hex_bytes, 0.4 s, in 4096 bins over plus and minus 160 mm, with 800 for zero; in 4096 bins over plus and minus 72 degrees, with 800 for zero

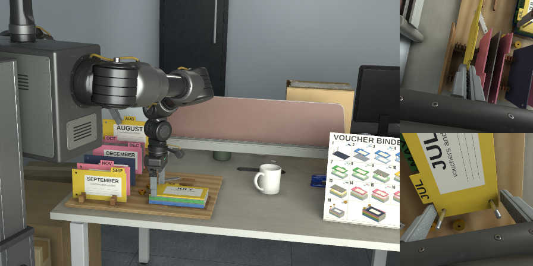R -127 682 1751, 1 100 0, -15 0 -99, 110. L -299 516 2017, 47 88 -7, -15 0 -99, 3. Base. Camera 1489, 1 27 96, 100 -3 0

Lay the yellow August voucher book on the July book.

7E87FE53C81C7F77EB000A8F83561B7F280C7DFFF5800800800
